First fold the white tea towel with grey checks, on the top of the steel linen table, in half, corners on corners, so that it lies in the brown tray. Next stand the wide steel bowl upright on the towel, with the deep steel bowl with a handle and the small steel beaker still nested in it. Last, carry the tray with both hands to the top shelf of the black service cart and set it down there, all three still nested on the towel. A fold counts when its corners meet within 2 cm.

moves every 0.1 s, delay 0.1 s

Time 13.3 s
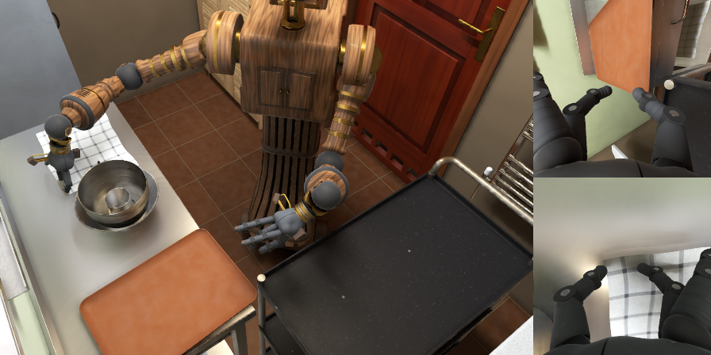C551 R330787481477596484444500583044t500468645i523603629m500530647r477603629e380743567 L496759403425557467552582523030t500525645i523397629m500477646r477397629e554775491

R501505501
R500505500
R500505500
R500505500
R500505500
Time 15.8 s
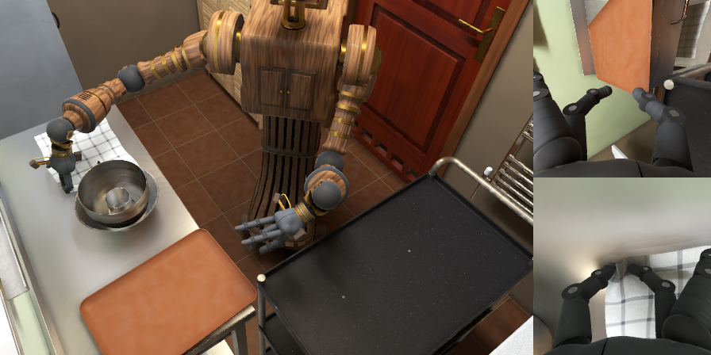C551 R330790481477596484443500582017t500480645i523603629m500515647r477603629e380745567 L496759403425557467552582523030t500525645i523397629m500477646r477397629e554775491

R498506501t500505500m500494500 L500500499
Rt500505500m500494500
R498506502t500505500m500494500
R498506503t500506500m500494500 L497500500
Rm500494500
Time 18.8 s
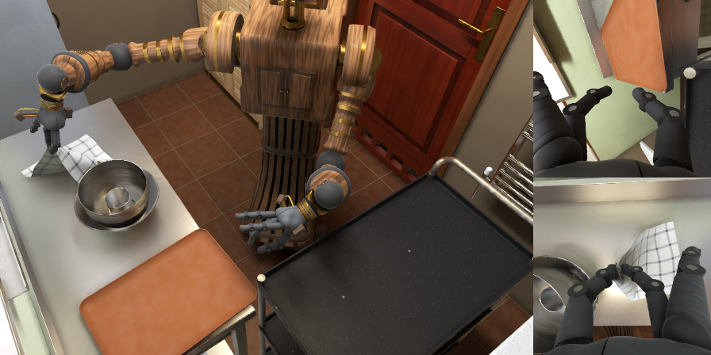C551 R336739481467591476440499580000t500486646i523589640m500504648r477587640e374723570 L495755403419544462550586492030t500525645i523397629m500477646r477397629e556779494

R508449491491495510500 L499492500484506502500
R510450490491495511500t500508497m500489495 L499492500484506503500
R511449489490495511500t500507497m500490495 L499492500484507503500
R513450487490495510500t500508497i500504497m500488495r500499501 L499493500485507502500
R514451486490495511500t500509497i500503498m500487494r500497502 L499493500485507502500
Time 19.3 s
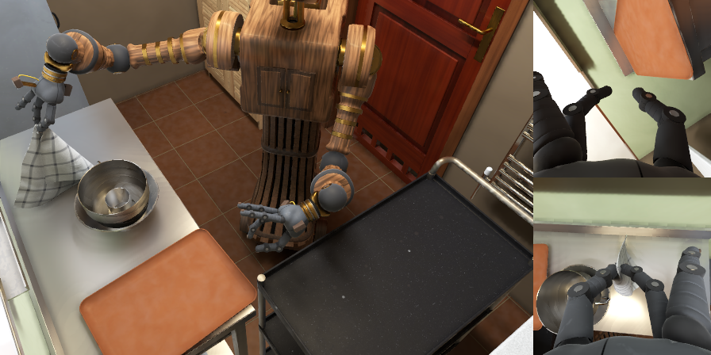C551 R341711475453578458433500574000t500486646i523590640m500504648r477588640e374722563 L494750403412529462544581460030t500525645i523397629m500477646r477397629e559781495

R515453486489495511500t500510496i500502499m500486493r500494503 L499493499484507502500
R516453486488495511500i500501500m500485492 L499493500484507502500
R518453485488494511500t500512495i500499500m500483491r500495503 L499491501484507502500
R519454483488494510500r500496502 L499492500485506502500
R520456481487494510500i500499500r500496502 L499492499485506502500
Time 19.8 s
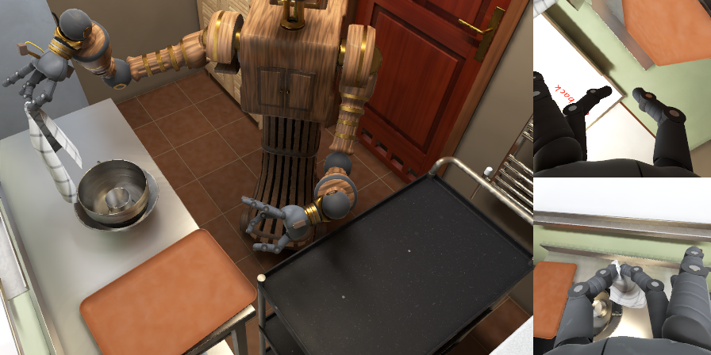C551 R349684467445557439426500567000t500486646i523590640m500504648r477582643e377725546 L494746403407515467534566433030t500525645i523397629m500477646r477397629e562781494

R522457480487494510500 L498493499484507502500
R521463484489495509500 L499493500486506502500
R513479491494497505500 L500496500492503501500
R504494498498499502500
Rt500511495m500484492r500499500 L499499501
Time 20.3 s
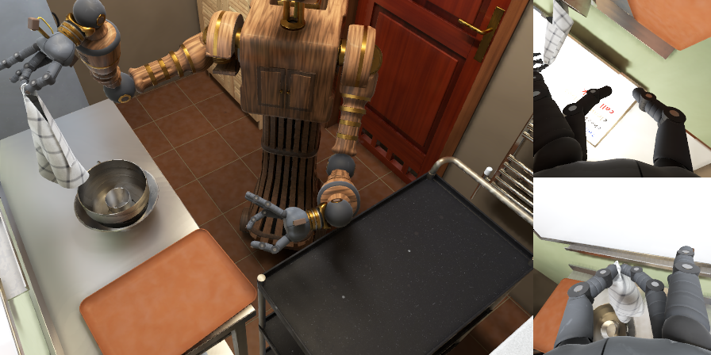C551 R359664458444536425420500560000t500486646i523584643m500503648r477579645e383724529 L493743402403505474525548416030t500525645i523397629m500477646r477397629e564779492

Rt500508497m500488495
Rt500507498i500507496m500491496r500503498
Ri500508494r500507497
R501500499i500509494r500508496
Rt500507497r500507497
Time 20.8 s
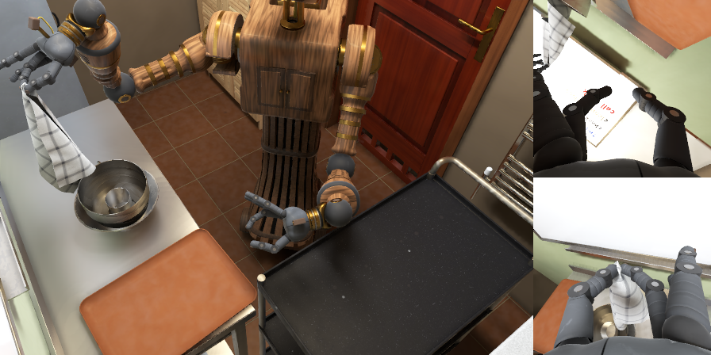C551 R359664458444535425420500560000t500486646i523587641m500504648r477582643e383725530 L493743402403505474525548416030t500525645i523397629m500477646r477397629e564779492

R500500500
Ri500505497
Rr500501499
hold
R504495497498499501500i500501499 L500498500498501501500
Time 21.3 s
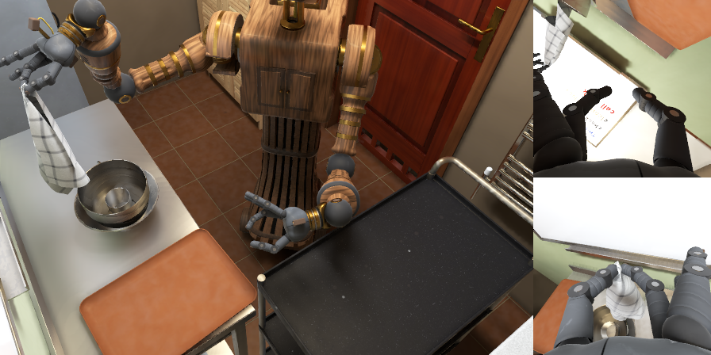C551 R359664458444535425420500560000t500486646i523593637m500504648r477587641e383725530 L493743402403505474525548416030t500525645i523397629m500477646r477397629e564779492

R516483488495496504500i500499501 L499496500492504501500
R528474478492493506500i500498501 L499493500487506501500
R537473472492492506500 L501492499485507502500
R540478471493491505500i500500499 L501492500484507502500
R540486471495491503500i500498501 L498492500484507502500
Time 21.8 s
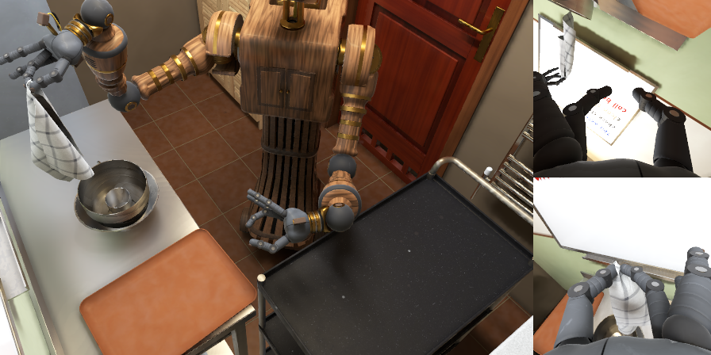C551 R370655449449524417415500552000t500486646i523592638m500504648r477588640e391725517 L493740402402499481517534408030t500525645i523397629m500477646r477397629e565777489

R539493470496491501500i500497502 L495491499485507502500
R540497469498491501500 L496492499486506502500
R542499469499491501500 L499493500487506502500
R544500471499490500500 L501494501489505501500
R543501473499490500500 L501495502492503501500
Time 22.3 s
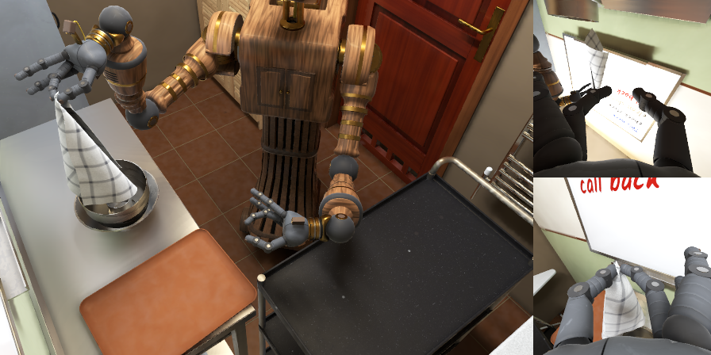C551 R392651432463517409407499537000t500486646i523589639m500504648r477588640e409726499 L491736402400492495505507400030t500525645i523397629m500477646r477397629e565772483

R541504473499491500500 L501497501
R539508473500492500500
R538512474501492500500 L501500499500500500500
R537513477502493500500
R534514481502494500500
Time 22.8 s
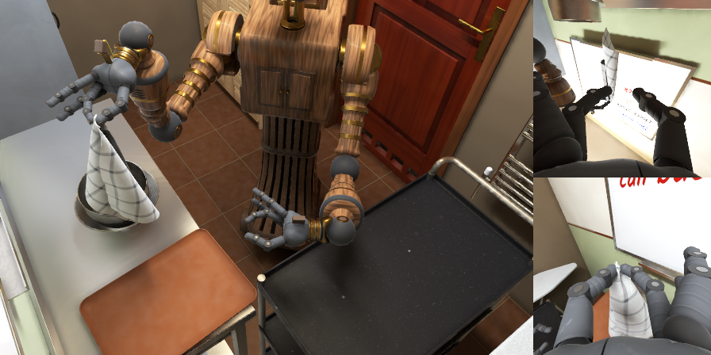C551 R414655417479517404402500521000t500486646i523589640m500504648r477588640e427729489 L491735402400491498502500400030t500525645i523397629m500477646r477397629e565771482

R531516485502494500500
R529518486503494499500
R528519486503495499500
R528519487503496500500
R527520489503496500500
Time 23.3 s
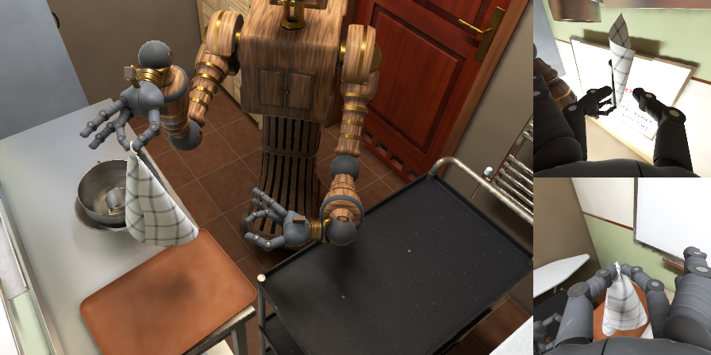C551 R432664408489522403401500511000t500486646i523589640m500504648r477588640e441734485 L491735402400491498502500400030t500525645i523397629m500477646r477397629e565771482

R527519489503495500500 L501499500
R526520489504495500500
R526520488504496499500
R525519489503496499500
R522516491503496500500
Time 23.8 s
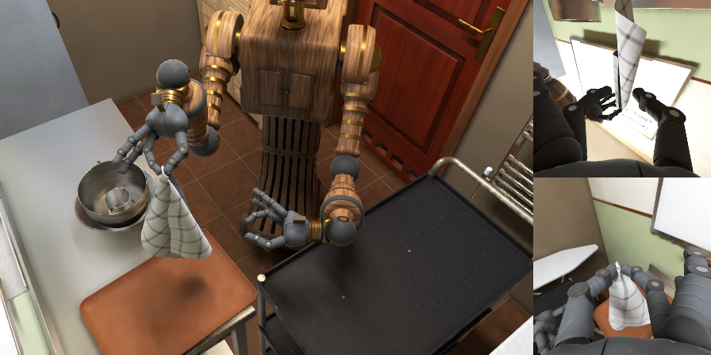C551 R447675401497529404400500503000t500486646i523589640m500504648r477588640e454740484 L491735402400491498502500400030t500525645i523397629m500477646r477397629e565771482

R516512493502497500500
R508506497
hold
hold
hold
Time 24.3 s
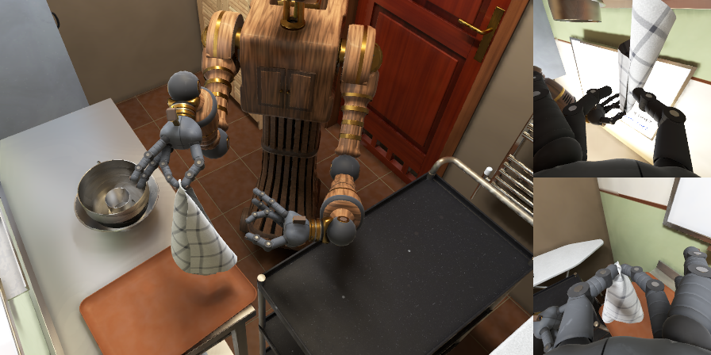C551 R454681398501531405400500499000t500486646i523589640m500504648r477588640e460742485 L491735402400491498502500400030t500525645i523397629m500477646r477397629e565771482

hold
hold
hold
R499499501
hold
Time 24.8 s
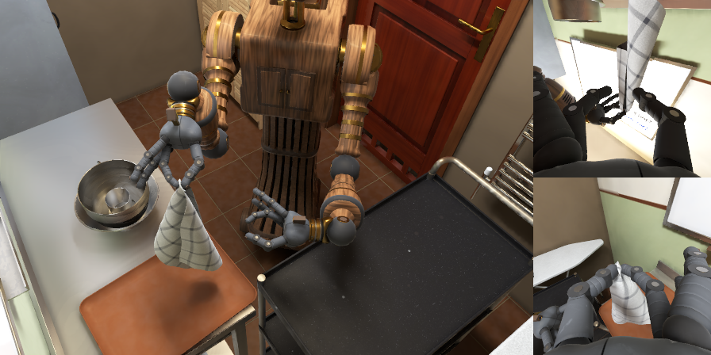C551 R454681398501531405400500499000t500486646i523589640m500504648r477588640e460742485 L491735402400491498502500400030t500525645i523397629m500477646r477397629e565771482

hold
hold
hold
hold
hold
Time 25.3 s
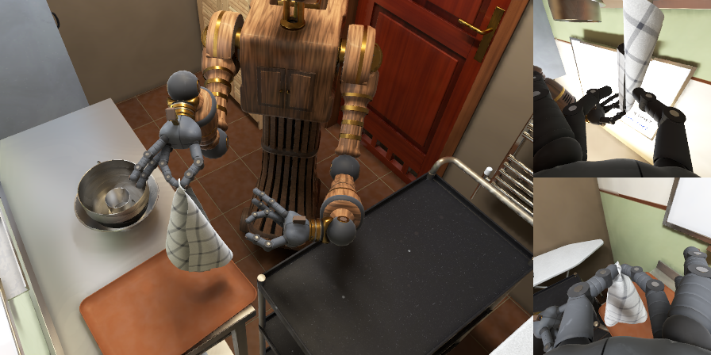C551 R453681398501531405400500499000t500486646i523589640m500504648r477588640e460742485 L492735402400491498502500400030t500525645i523397629m500477646r477397629e565771482

hold
L492504501504502505500
L483507500509504511500
L476510500513505516500
L473510500515505518500
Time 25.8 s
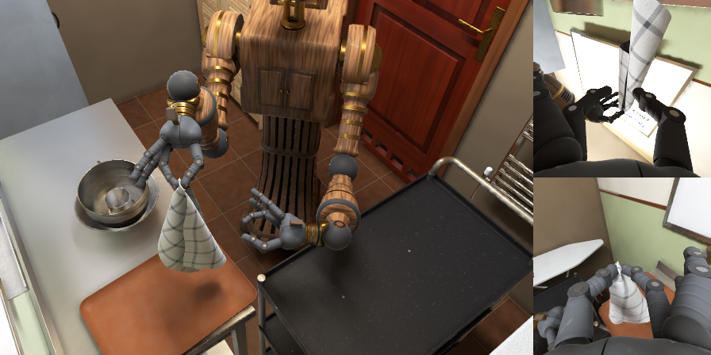C551 R454681398501531405400500499000t500486646i523589640m500504648r477588640e460742485 L488736402401483500498507400030t500525645i523397629m500477646r477397629e563771482

L472509501513504515500
L473505502508503510500
L477501502504502505500
L481498502
L484497501
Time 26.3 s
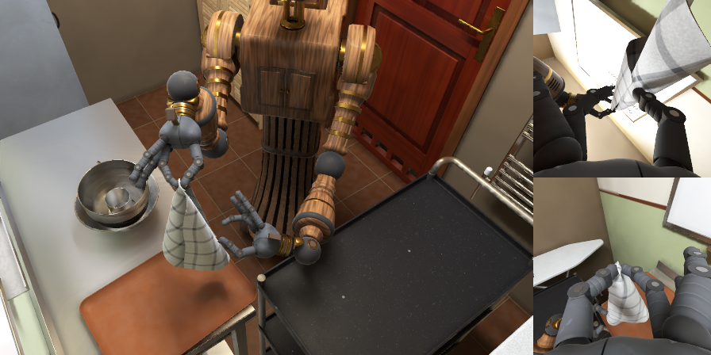C551 R453681398501531405400500499000t500486646i523589640m500504648r477588640e460742485 L474740403408461502488524404030t500525645i523397629m500477646r477397629e552768483

L486499501
L491499501
hold
hold
hold
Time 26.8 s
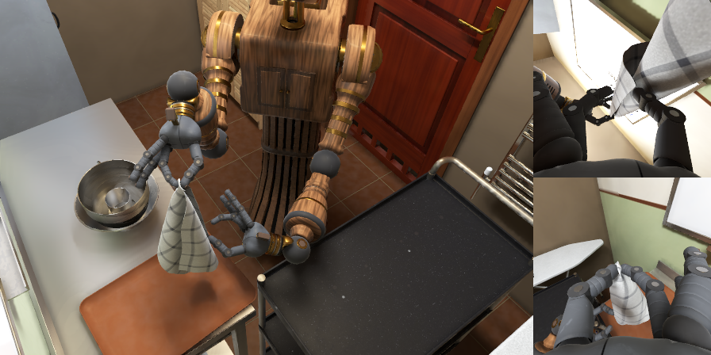C551 R453681398501531405400500499000t500486646i523589640m500504648r477588640e460742485 L468739403408461502488524404030t500525645i523397629m500477646r477397629e549766483

hold
hold
hold
hold
hold
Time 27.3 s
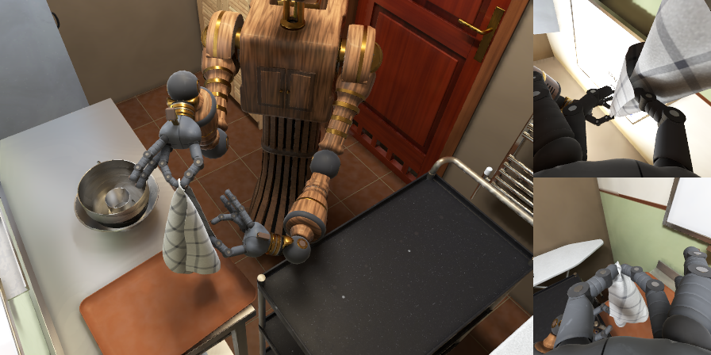C551 R453681398501531405400500499000t500486646i523589640m500504648r477588640e460742485 L468739403408461502488524404030t500525645i523397629m500477646r477397629e549766483

hold
hold
hold
hold
hold
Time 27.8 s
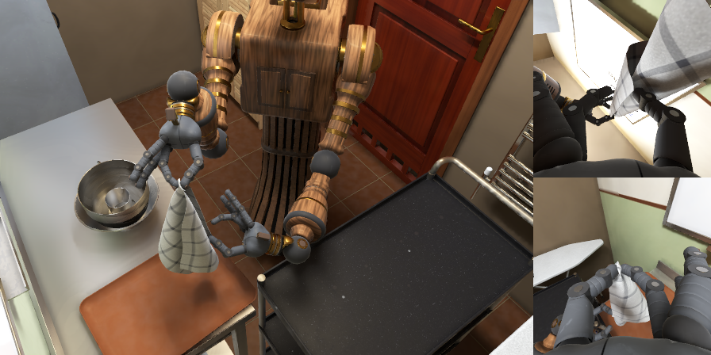C551 R453681398501531405400500499000t500486646i523589640m500504648r477588640e460742485 L468739403408461502488524404030t500525645i523397629m500477646r477397629e549766483

hold
hold
hold
hold
hold
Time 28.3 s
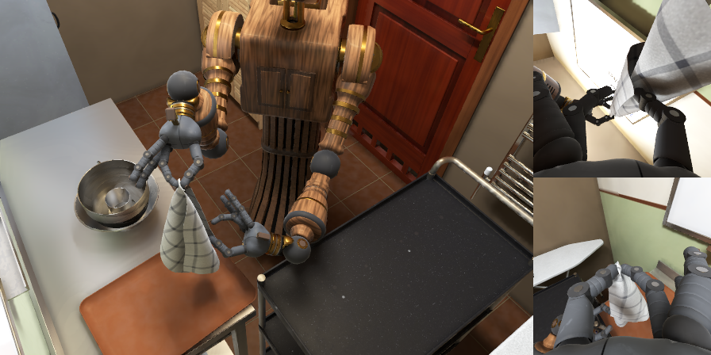C551 R453681398501531405400500499000t500486646i523589640m500504648r477588640e460742485 L468739403408461502488524404030t500525645i523397629m500477646r477397629e549766483

hold
hold
hold
hold
hold
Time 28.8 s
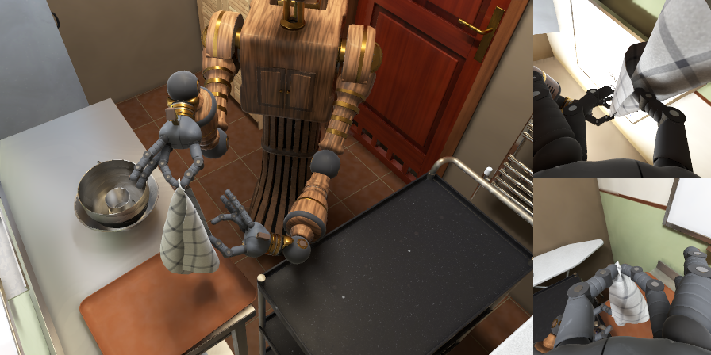C551 R453681398501531405400500499000t500486646i523589640m500504648r477588640e460742485 L468739403408461502488524404030t500525645i523397629m500477646r477397629e549766483

hold
hold
hold
L499499501t500496500m500504500
L497500500t500495500m500505500
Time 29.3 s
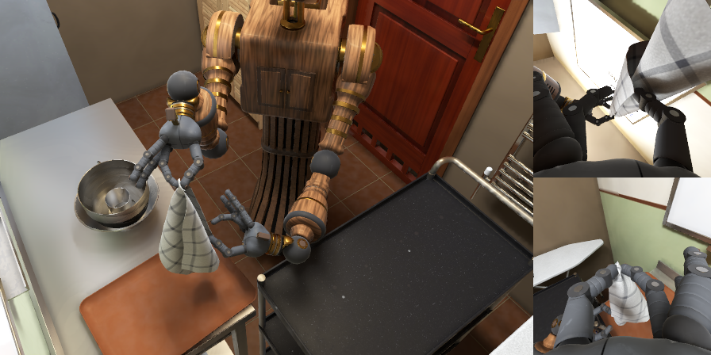C551 R453681398501531405400500499000t500486646i523589640m500504648r477588640e460742485 L468739403408461502488524404030t500525645i523397629m500477646r477397629e549766483

L497500500t500495500
L497500501t500495500m500505500
L497500501t500495500m500505500
L497500500t500495500m500505500
L497500500t500495500m500505500
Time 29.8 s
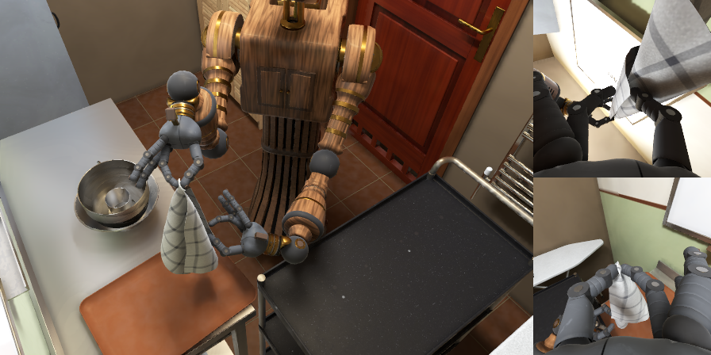C551 R453681398501531405400500499000t500486646i523589640m500504648r477588640e460742485 L466739403408461502488524404017t500519645i523397629m500484647r477397629e548766483

L497501501t500495500m500505500
Lt500495500m500505500
Lt500495500m500505500
Lt500495500m500505500
Lt500495500m500505500
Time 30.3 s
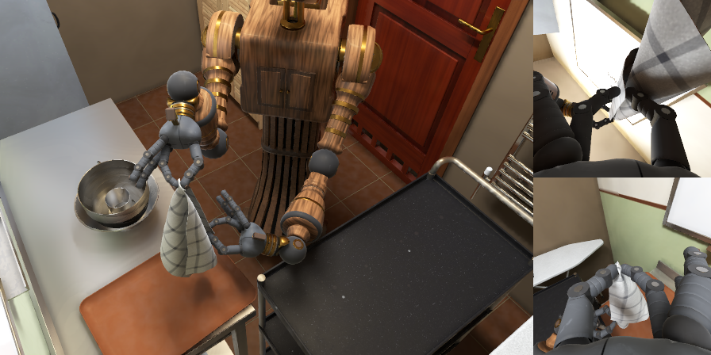C551 R453681398501531405400500499000t500486646i523589640m500504648r477588640e460742485 L465740403408461502488524404002t500511645i523397629m500491647r477397629e548765483

Lt500495500m500505500
R500500499 L501498500t500494500m500506500
R497503493501501501500 L503493497500499496500t500493499m500507499
R494506486501503502500 L505486494500498492500t500493497m500509496
R492508479502504503500 L507481492501497489500t500483492i500504503m500525487r500504503
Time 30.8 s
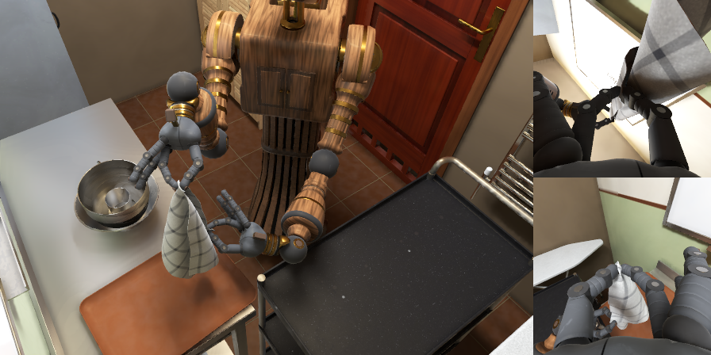C551 R452682396500532405400499500000t500486646i523589640m500504648r477588640e460742485 L466738402406465501490525404000t500509647i523397629m500493649r477397629e548765482

R491511475502504503500 L508478490501497488500t500475485i500506505m500537475r500506505
R490512473502504504500 L509476490501497487500t500472483i500506505m500540471r500506505
R489512473502504504500t500508497i500499501m500489495 L508476490501497487500i500506505r500506505
R489511473502504504500t500507497 L508476490501497487500i500506505r500506505
R489512473502504504500t500508497i500497501m500488495r500498501 L509475490501497487500i500507505r500507505
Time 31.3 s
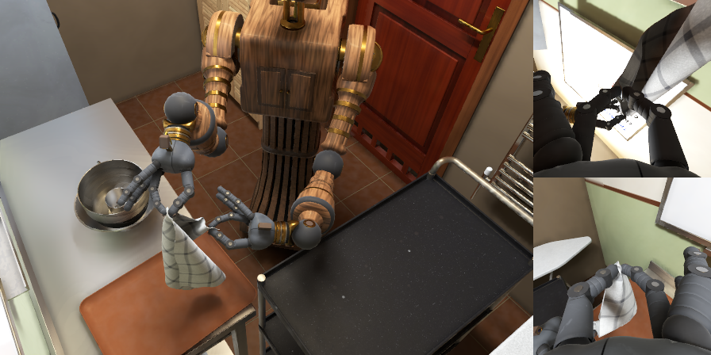C551 R447688381491536407401492507000t500486646i523588640m500504648r477588640e459738483 L470727397401487495501528404000t500508646i523404635m500493648r477404635e551760477

R489512472502504504500t500509497i500498501m500487494r500496502 L509476490501496487500i500507505r500507505
R489512472502505504500t500510496i500497502m500486493r500494503 L508476490501496487500i500506504r500506504
R489512473502505503500t500511495i500494503m500484492r500495503 L508476490501497486500i500506504r500506504
R490512473502504503500t500512495i500495503m500483491r500495503 L508476490501497486500
R489511473502504504500r500496502 L508476490501497487500
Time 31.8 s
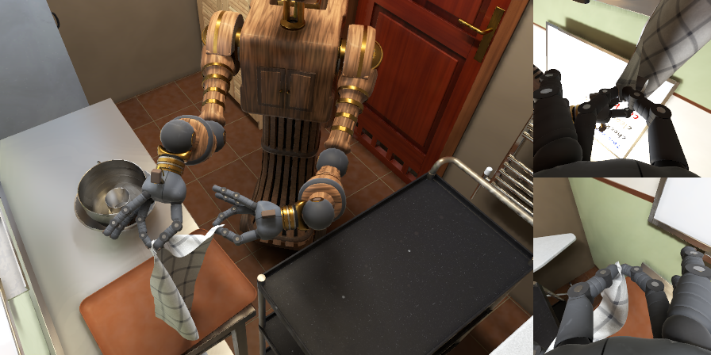C551 R441695367481539410402485514000t500486646i523585642m500504648r477583642e459732481 L474715391401510489513527405000t500508646i523412641m500493648r477412641e552750470

R489512473502504504500i500497501r500496502 L507476490501497487500
R490512474501504504500i500498501 L507476490501497487500
R491510476501504503500 L507477491501497488500
R493508481501503502500i500498501 L506481493501497490500
R495505486501502502500 L505486495501498492500
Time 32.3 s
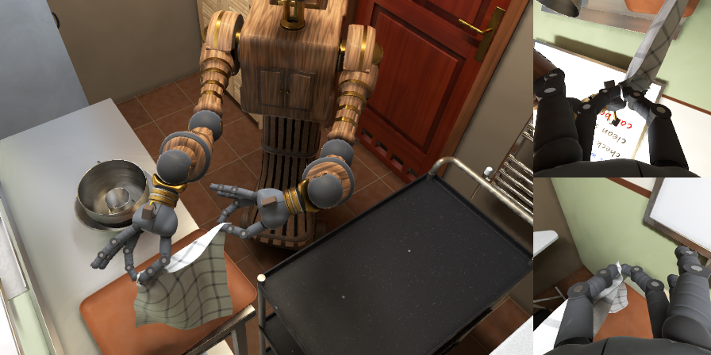C551 R435702352472541413405478520000t500486646i523580644m500504648r477578645e457718479 L478704385407534484525525406000t500508646i523415642m500493648r477415642e552732463

R498502493t500510496m500485493 L503492498500499495500
R499499498t500508497i500500499m500489495r500501500
Rt500507498i500504498m500491496r500505498
Ri500507496r500507497
Ri500508496r500507496
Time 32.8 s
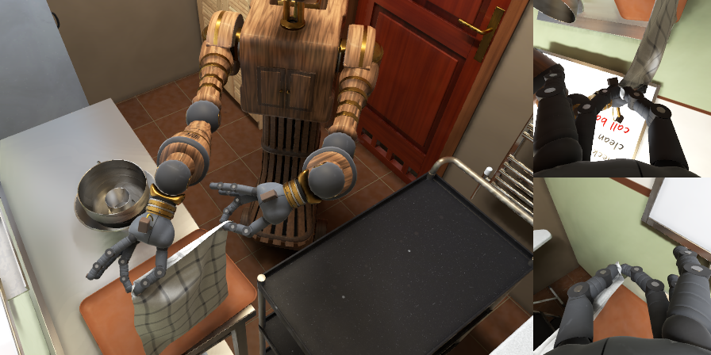C551 R434703349470541414405476522000t500486646i523578645m500504648r477579645e457710479 L480700384410541483529523407000t500508646i523415642m500493648r477415642e552725461

Ri500506497r500505497 Lm500541471
Ri500504498
Rr500502499
Ri500501499r500502499
Lt500476486
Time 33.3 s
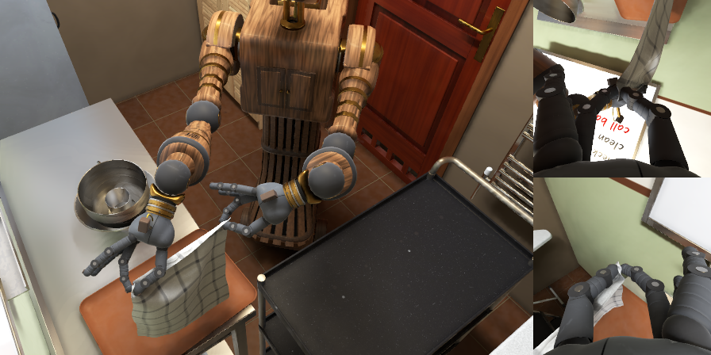C551 R434703349470541414405476522000t500486646i523587640m500504648r477587641e457710479 L480700384410541483529523407000t500504644i523415642m500491650r477415642e552725461

Lm500543469
hold
Ri500501500
hold
hold
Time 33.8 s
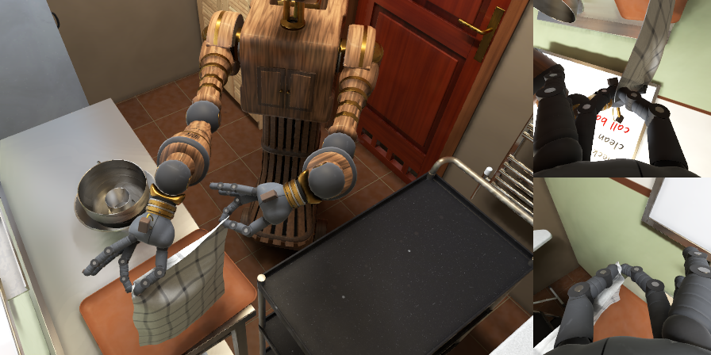C551 R434703349470541414405476522000t500486646i523588640m500504648r477588640e457710479 L480700384410541483529523407000t500503643i523415642m500491650r477415642e552725461

hold
hold
hold
hold
hold
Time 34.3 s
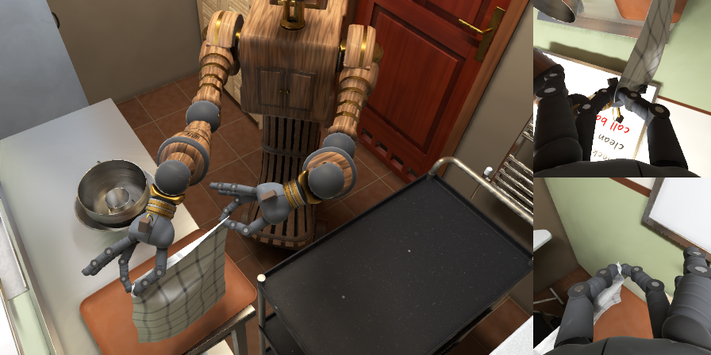C551 R434703349470541414405476522000t500486646i523588640m500504648r477588640e457710479 L480700384410541483528523407000t500502643i523415642m500490650r477415643e552725461

hold
hold
hold
hold
hold
